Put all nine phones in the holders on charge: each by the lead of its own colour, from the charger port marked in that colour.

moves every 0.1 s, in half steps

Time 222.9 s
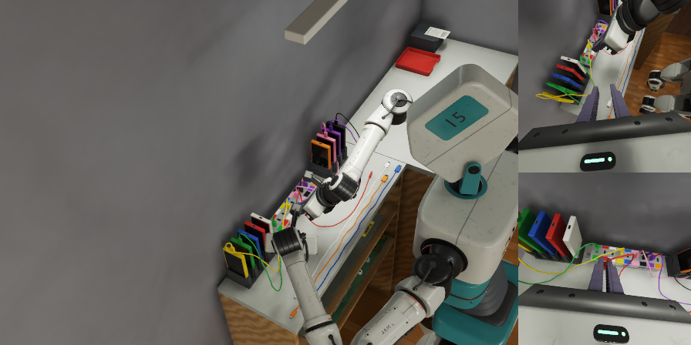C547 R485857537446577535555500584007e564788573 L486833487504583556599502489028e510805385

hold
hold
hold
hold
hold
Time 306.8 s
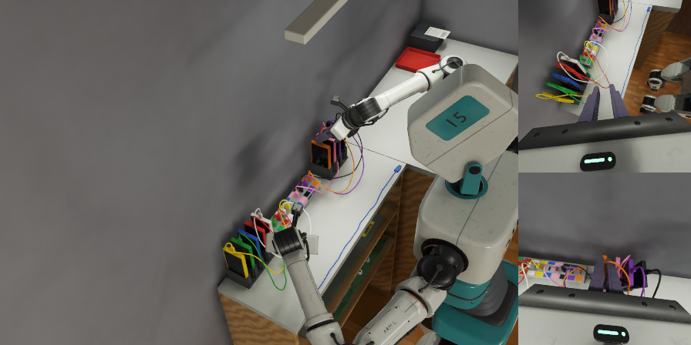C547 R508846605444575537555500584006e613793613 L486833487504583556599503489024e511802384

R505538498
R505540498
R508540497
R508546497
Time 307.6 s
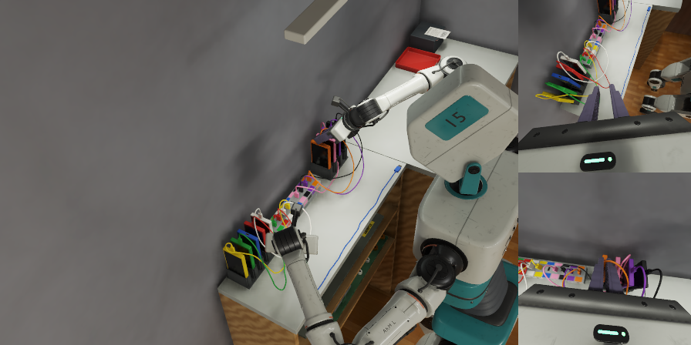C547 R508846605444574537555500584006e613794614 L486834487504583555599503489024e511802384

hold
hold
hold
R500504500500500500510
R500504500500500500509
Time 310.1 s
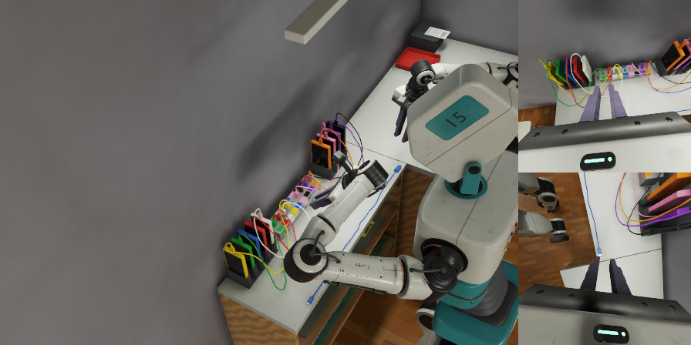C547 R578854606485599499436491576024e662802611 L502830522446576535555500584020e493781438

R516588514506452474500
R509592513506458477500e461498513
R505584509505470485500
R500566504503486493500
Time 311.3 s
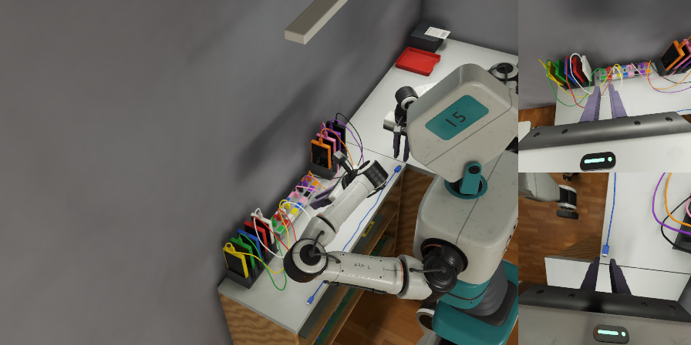C547 R579880607500600500418500557024e654804614 L502830522446576535555500584020e493781438

R494542489500510500500
R497536492
R499530497500504500500
R498524499
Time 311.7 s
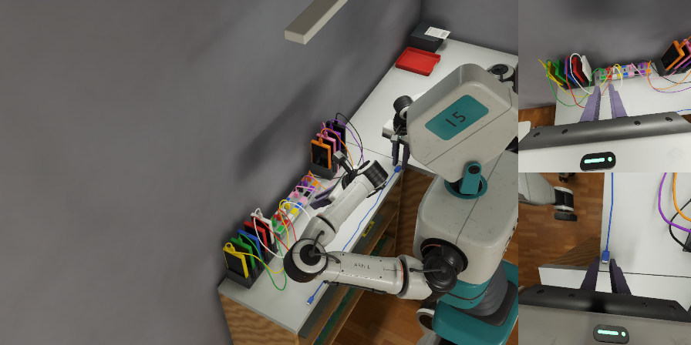C547 R579886606501600500421500561024e652805614 L502830522446576535555500584020e493781438

R500514500
hold
R500500500
R500500500500500500476
hold
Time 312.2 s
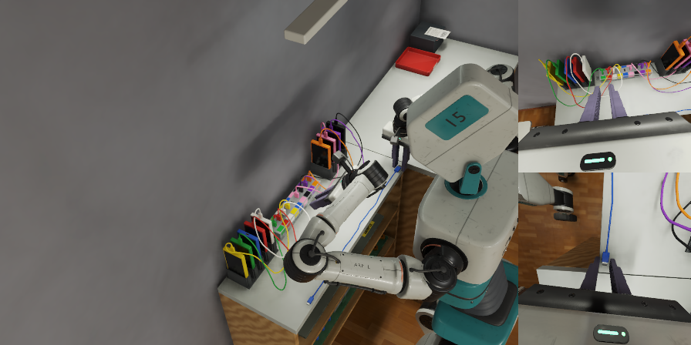C547 R579888606501600500421501561024e652806614 L502830522446576535555500584020e493781438

hold
hold
hold
hold
R498470499
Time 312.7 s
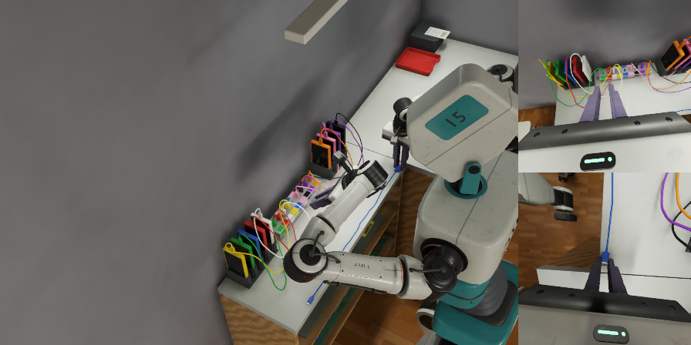C547 R579888606501600500421501561015e652806614 L502830522446576535555500584020e493781438

R496440500496500503500
R483414503489498508500
R471398506478498514500
R459396498468498521500
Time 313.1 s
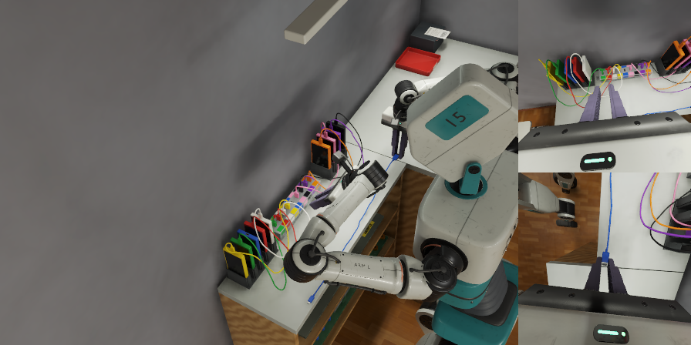C547 R575871607494599492420501560015e654803614 L502830522446576535555500584020e493781438

R449404485464498525500e504482497
R443430460459498527500
R442454440455498530500
R443472429454498532500
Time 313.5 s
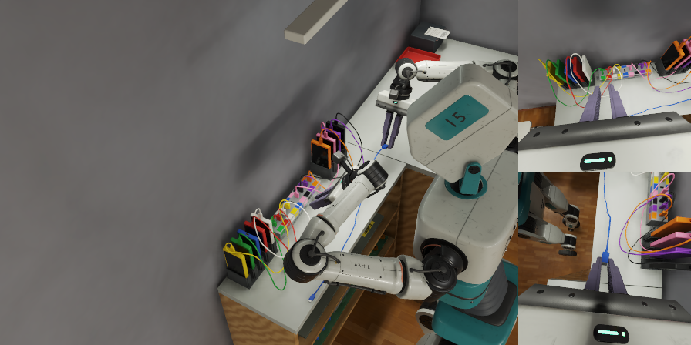C547 R564855599475590463419502559015e654801614 L502830522446576535555500584020e493781438

R442476426454500532500
R442478425454500532500
R442478425454498532500 L503500504500500500505
R442478425454498532500 L520498518
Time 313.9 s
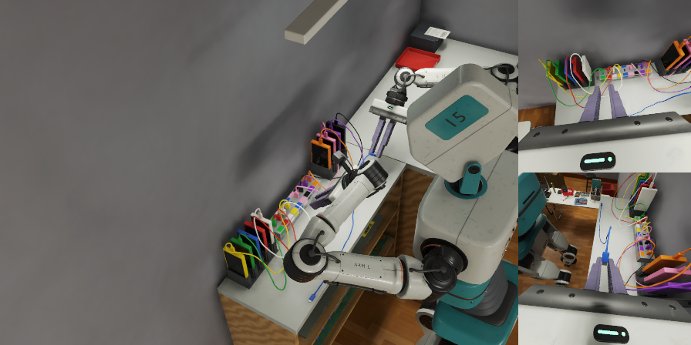C547 R553850585459568439418502557015e654805614 L502830522446576535555500584020e493781439

R442480425454500532500 L540496536
R443480427454500532500 L561494555
R444478426454498532500e464530507 L576492569
R448480432457498531500e455538506 L583492574
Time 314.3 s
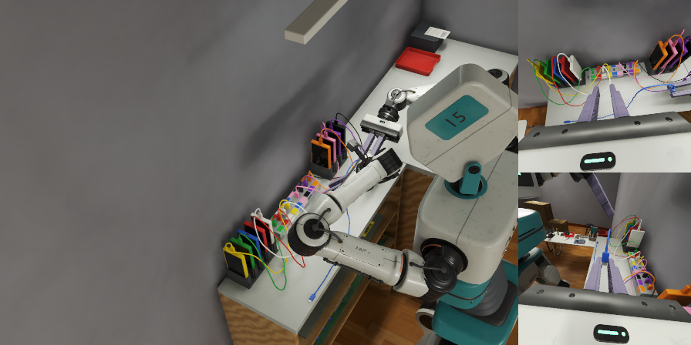C547 R538845567447528420417502555015e647811615 L514828533446577535555500584025e497776457

R454482439463500527500e454542503 L583492574e557458599
R465486453471500520500 L583492574e568452587
R478490468481500513500 L577494571e564470581
R490494484 L545514560e539498558
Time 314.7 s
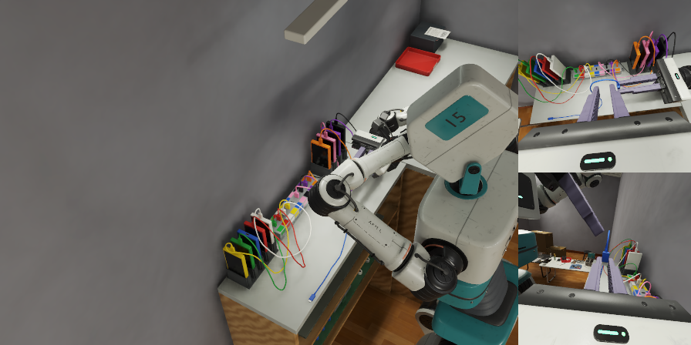C547 R530842556446501416416500554015e639819616 L532827549446576534554501584025e511768477

L505534546
R498500499500500500500 L483540532
L479534521
L480528515
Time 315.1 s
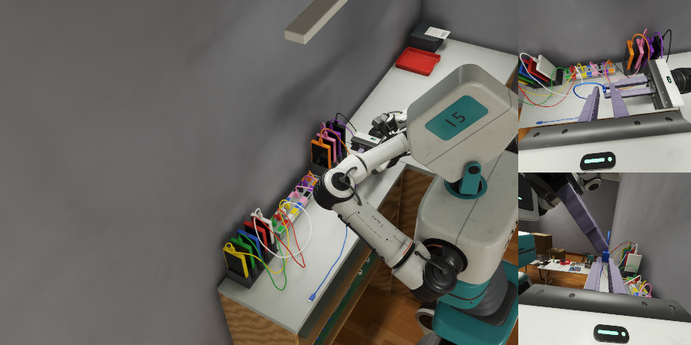C547 R530842556445500416416500555015e638819616 L531834556446577535555501584025e513772483

L482524511501500498500
L489516506
L495506502500500500475
hold
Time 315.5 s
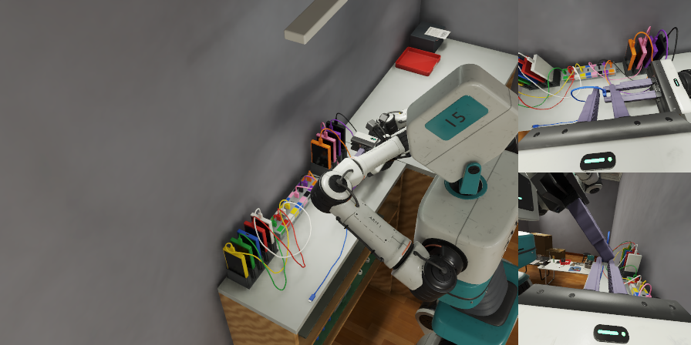C547 R530842556445500416416500555015e638819616 L528838558446577535554500584025e511775483

hold
hold
hold
hold
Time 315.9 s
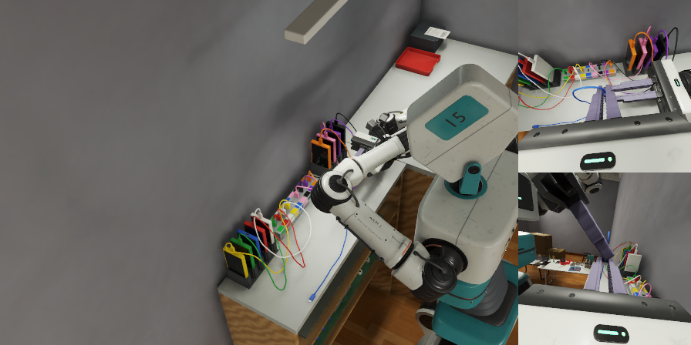C547 R530842556445500416416500555015e638819616 L528838558446577535554500584007e511774483

hold
hold
R500500500500500500513 L502500501
hold
hold
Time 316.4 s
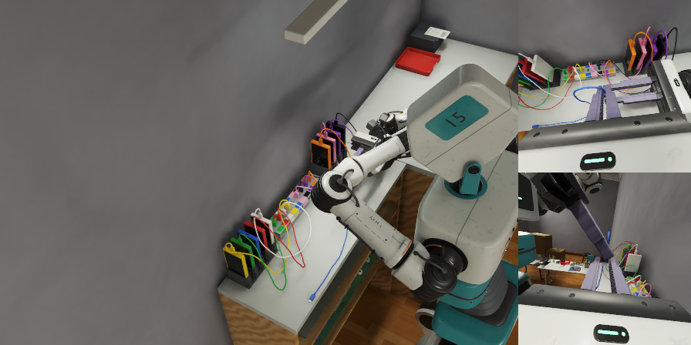C547 R530842556445500416416500555028e639819616 L528838558446577535555500584007e511774483

hold
R509500513
R526500539
R538498560507504494500 L491502491
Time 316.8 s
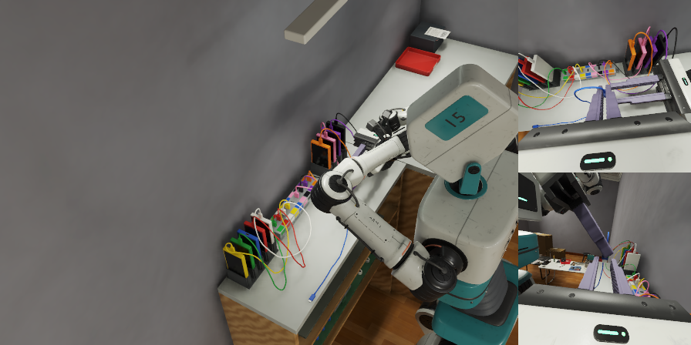C547 R533842561445501417417500555028e641819616 L528838558446577535555500584007e511774483

R542494566517510483500 L473506477
R540488561525516474500 L452512462
R537486553533520467500 L433522454
R535484547537522462500 L422536464500500500500
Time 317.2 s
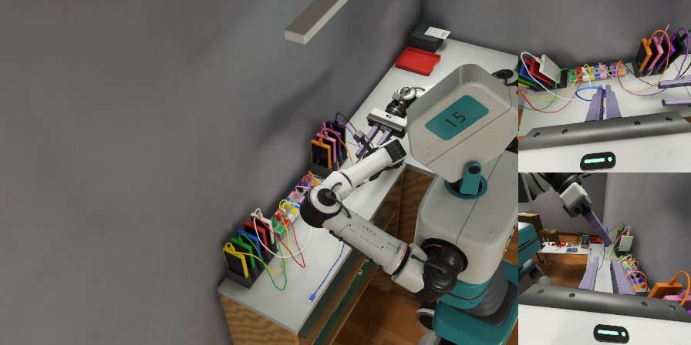C547 R542839574438530427425504566028e656810613 L517841550446577535555500584007e504776474

R532484546537522462500 L419550489
R532486546537524462500 L423558513
R533488548537524462500 L430558527
R533488548537524462500 L443548527e491528500
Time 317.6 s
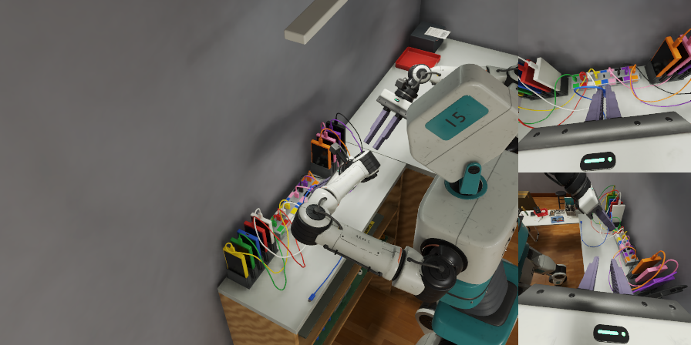C547 R549836583439560448437503578028e664805610 L502852552446577535555500584007e498785468

R530488545534522465500 L460534519
R524488538529520471500 L479520512
R516492527521514479500 L491508505
R508496515510508487500
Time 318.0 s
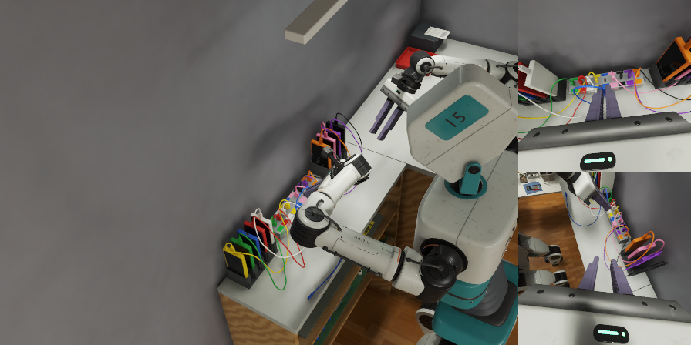C547 R554834591449581472449498586028e660802612 L496857555446577535555500584007e497788468

R504498506 L500500500
R502500501501500498500
hold
hold
hold
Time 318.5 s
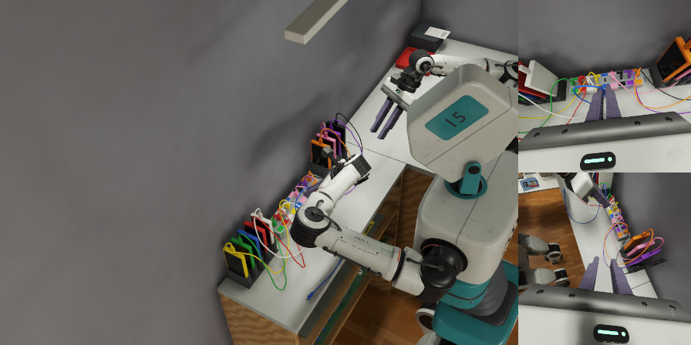C547 R555833592451583474451498587028e659801612 L496857555446577535555500584007e497788468

L478504519
L454512536
L449528538
L454540532
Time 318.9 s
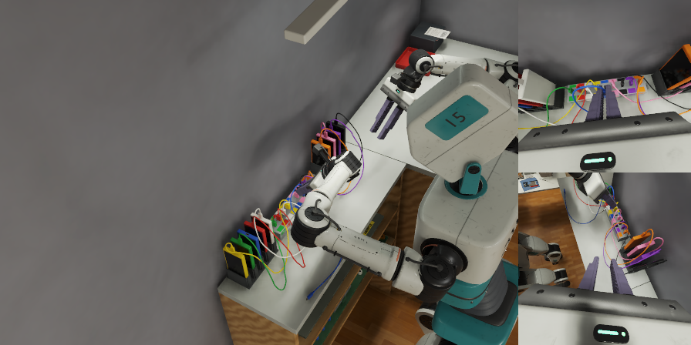C547 R555833592451583474450498587028e659801612 L490859560446577534554500584007e497791470

L463548523
L473548516
L479538512
L482526509e502508505
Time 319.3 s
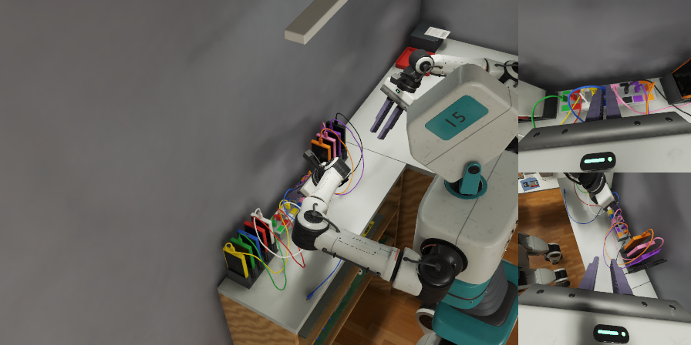C547 R555833592451583474450498587028e659801612 L482870565446577535555500584007e497798473

Le501502503
hold
hold
hold
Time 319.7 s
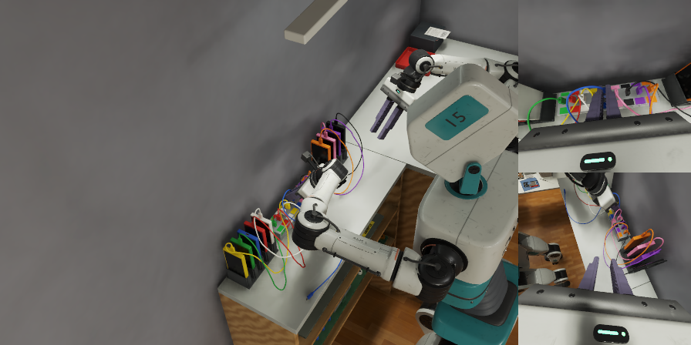C547 R555833592451583474450498587028e659801612 L481872566446577535555500584007e497798473

hold
L500502500
L500506500
L500510500
L502510501
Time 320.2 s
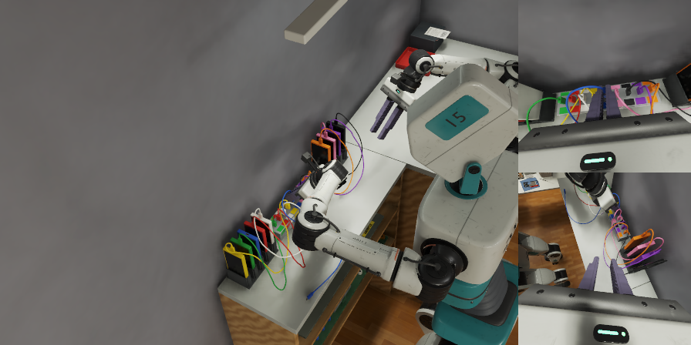C547 R555833592451583474450498587028e659801612 L481872565446576535555500584007e497798473

L503514499
L503518499
L503520499
L504524500
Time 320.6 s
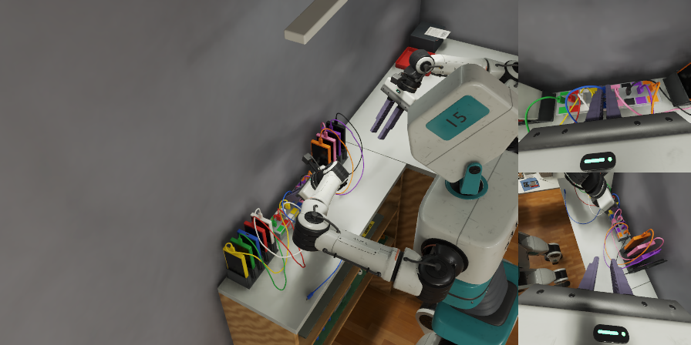C547 R555833591451583474450498587028e659801612 L481873565445576536554500584007e497799473

L504526500
L505530498
L505534498
L505536498
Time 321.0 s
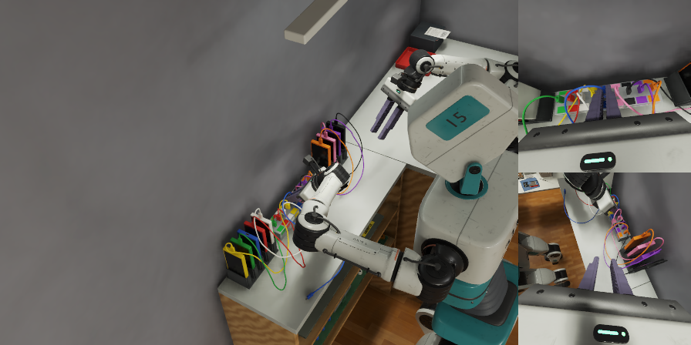C547 R555833591451583474450498587028e659801612 L481874565444575536554500584007e497800473

L508534497
L508538497
L508544497
L497504501500500500500
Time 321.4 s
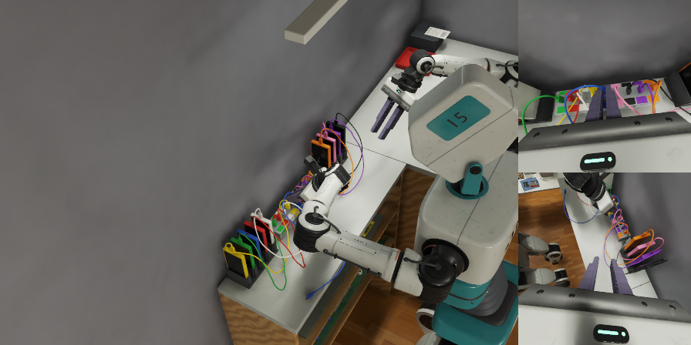C547 R555833591450583474450497587028e659801612 L481874565443574536554500584007e497800473

hold
hold
hold
hold
hold
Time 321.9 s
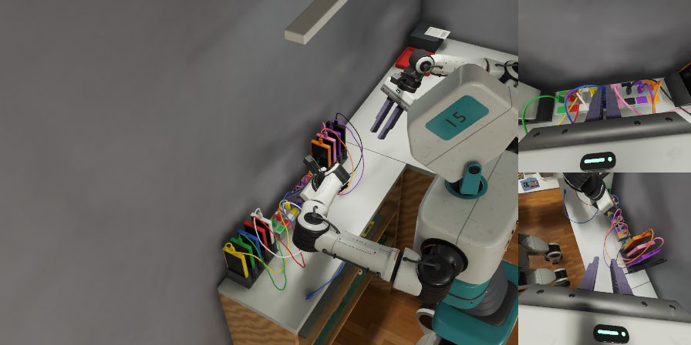C547 R555833592451583474450498587028e659801612 L481874565444575536554500584007e497800473

L500500500
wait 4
L500500500500500500510
L500500500500500500509
hold
hold
hold
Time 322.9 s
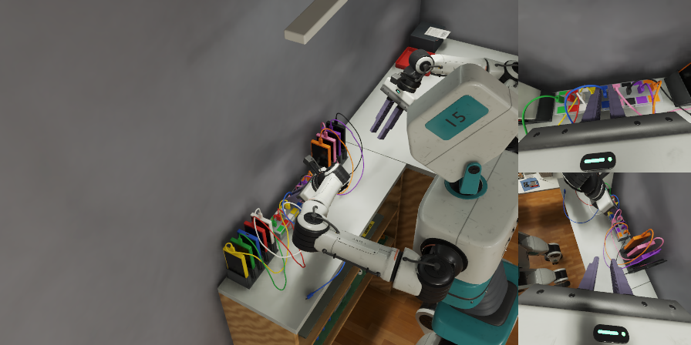C547 R555833592451583474450498587028e659801612 L481874565444575536554500584016e497800473

hold
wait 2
R492500489499510502492 L516478490
R481498480499522502500 L537452477
R472494469500534504500 L555426466
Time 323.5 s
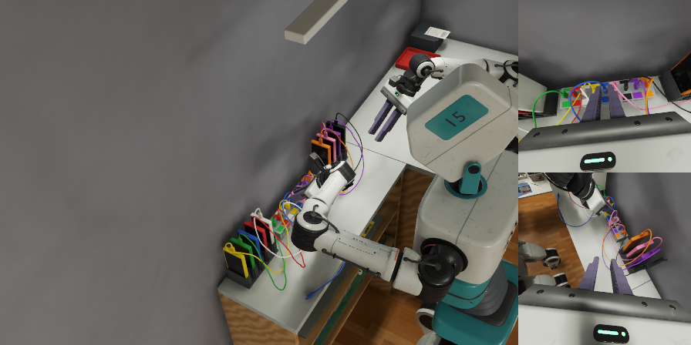C547 R553833590448583478457498590028e659801612 L485869563444574536554500584016e497797471

R465494462500544504500 L566414458
R459494455500550504500 L567408450498502499500e505436476
R458494452497552505500 L565412442495508497504
R458494452497554505500 L547426423486522496500
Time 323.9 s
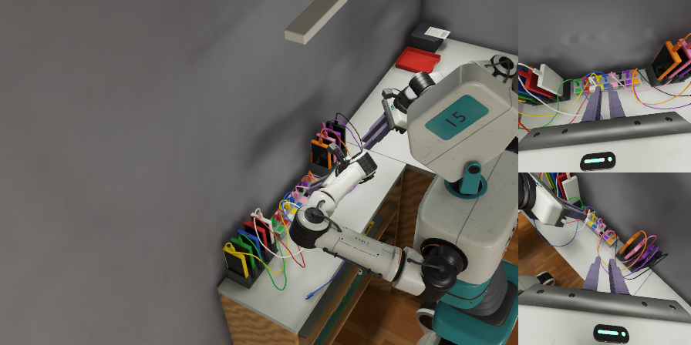C547 R544832580441581498492497600020e649797615 L499850552445575537557501582016e497784465

R458494454497554505500 L530444402478538496500
R456494453497554505500e377442494 L514460390474546494500
R458494454499552506500 L505472385472550494500
R462492458499548506500 L495488383470552493500
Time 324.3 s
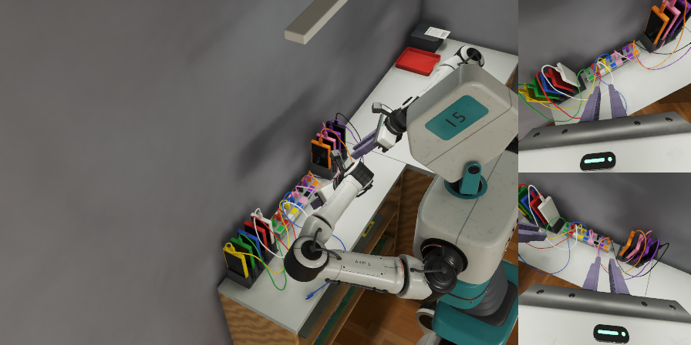C547 R534831569442578523535498594020e623786614 L503840526462584538583512555020e493779438

R465494462497544505500 L486504383470552493500
R474498470497534505500 L482512383470552493500
R484498482498522504500 L480516382470552493500
R493498492499510502500 L477518383472552494500e534536394
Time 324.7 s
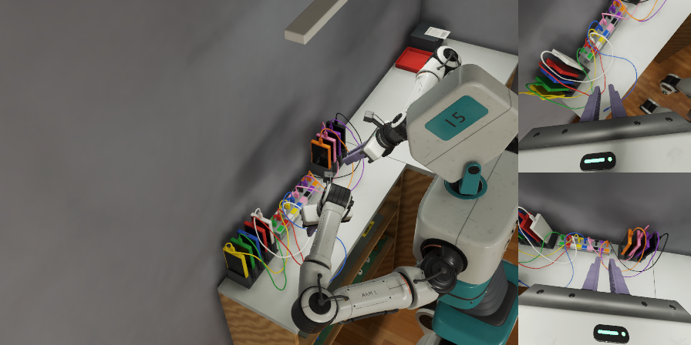C547 R529830564446577535555500584020e603778606 L499842501480593531597516516020e496787410

L476520385472552494500e537532411
L478528391470552493500e530532435
L478540401470552493500e522528457
L478564424470552493500
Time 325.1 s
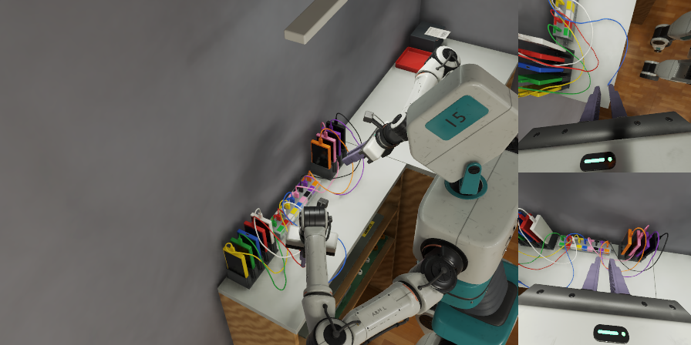C547 R529830564446576535555500584020e602778605 L494850479494598516596510475020e503794395

L478588443472550494500
L480602462476544495500
L485602475479536497500
L492584488487522499500
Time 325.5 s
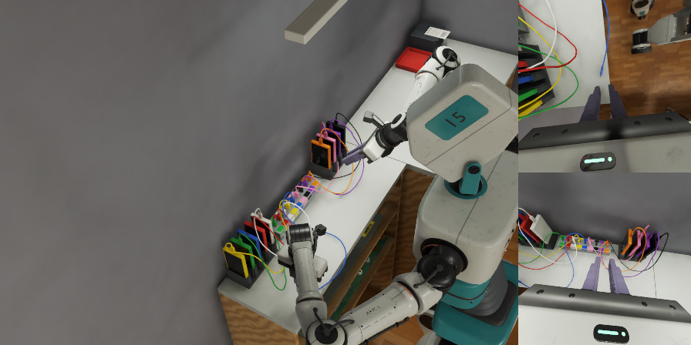C547 R529830564446576535555500584020e602778605 L490869472500600502585501448020e501800396

L497560496
L498530499
L500508500
hold
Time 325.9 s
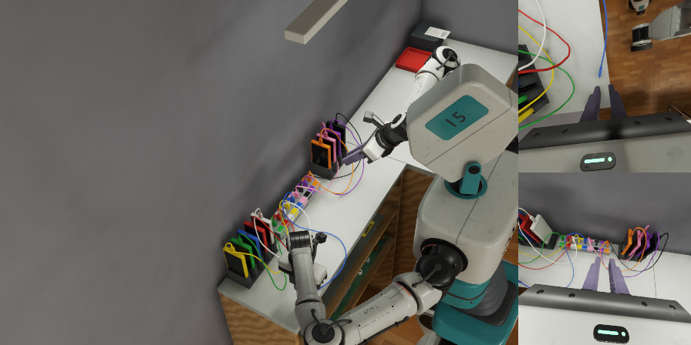C547 R529830564446576535555500584020e603778605 L490877471500600500584500445020e500802397

hold
hold
L499508506500510500500
L500516513500522500500e492494512
R500500500 L501524521500530500500
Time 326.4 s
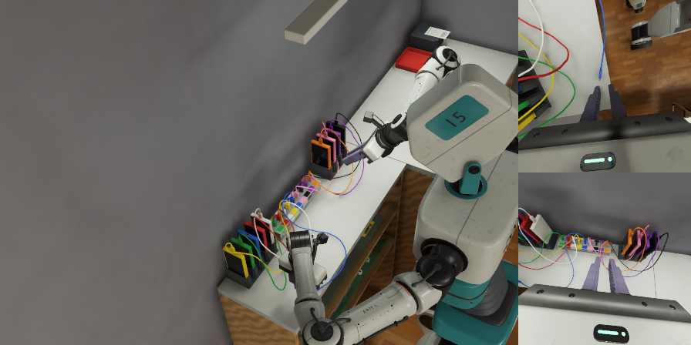C547 R529830564446576535555500584020e603778605 L490879473500600500579500439020e499802399

L502526525500536500500
L501530521500530500500
L500528515500522500500
L498528508502512501500
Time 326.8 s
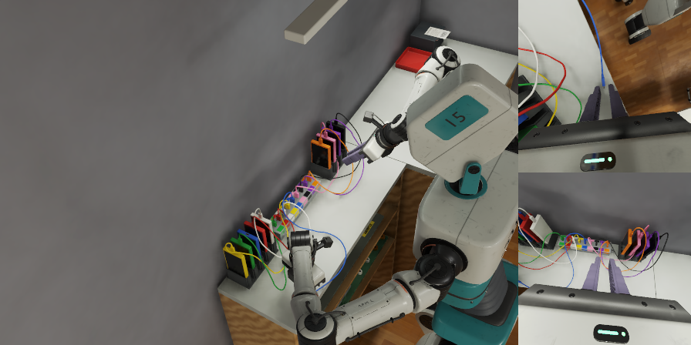C547 R529830564446576535555500584020e602778605 L490885477500600499564500423020e497803404

L501526503
L500516500
L500504500500500500480
hold
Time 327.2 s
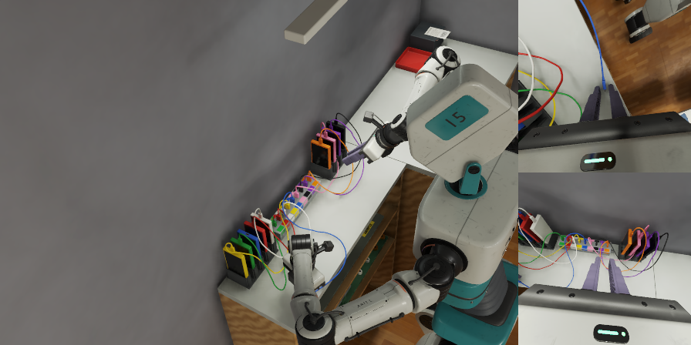C547 R529830564446576535555500584020e602778605 L490888477500600500562500422020e496804404

hold
hold
hold
hold
hold
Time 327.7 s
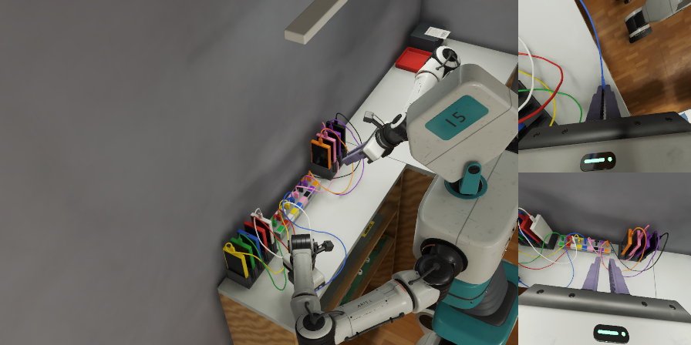C547 R529830564446576535555500584020e602778605 L490888477500600500562500422006e496804404

hold
L500472500
L499440502504498497500
L494410513511498490500
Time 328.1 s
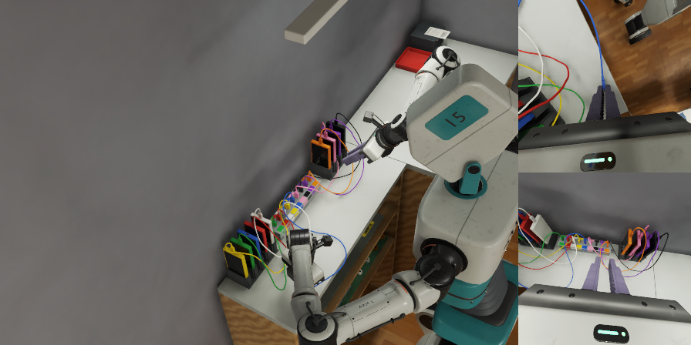C547 R529830564446576535555500584020e602778605 L490879478501600502563501422006e497802403

R501500498500498500505 L490396522520496481500
R497498492500490500500 L489394533528494473500
R492498483500478500500 L496404542534494470500
R486496474500464500500 L511430552538492467500e508496488
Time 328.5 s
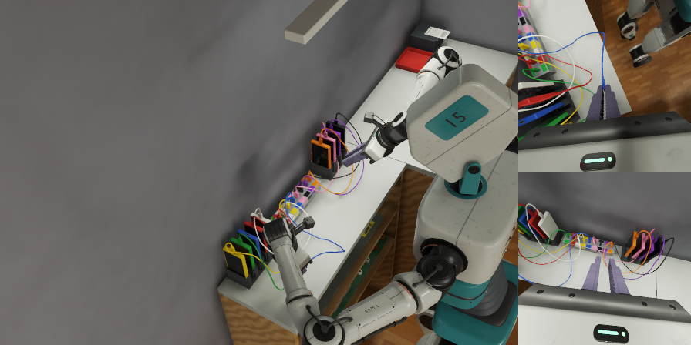C547 R528829561442576528545500590025e604779606 L489858486520595524567505426006e500800399

R483496466500454500500 L524458557539492463500
R483496461500448500500 L528474557541492464500
R481494460500446500500 L530478558541490464500
R481494460500446500500e526522516 L532478559542490462500
